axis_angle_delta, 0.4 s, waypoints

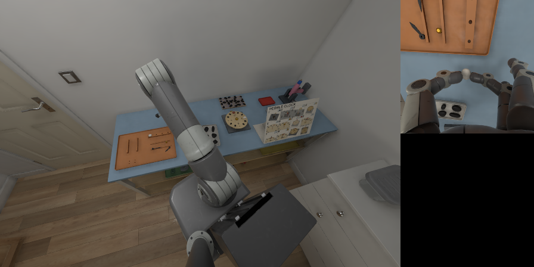R 638 -63 104, 0 0 -100, 94 -35 0, 13, tips 0 -22 158, 30 96 176, 0 15 161, -30 96 176. Base. Head -34 57. Camera -1 117 939, 46 -31 -83, -56 -83 0

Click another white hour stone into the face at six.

position: -3.8 -9.3 0.7; rotation: -0.37 0.92 -0.15 0.4; gripper: 0.0; thumb: 0.0 0.5 -0.3; index: 0.0 -0.1 0.1; middle: 0.0 -0.8 -0.4; ring: 0.0 -0.1 0.1
head: 0.1 0.0
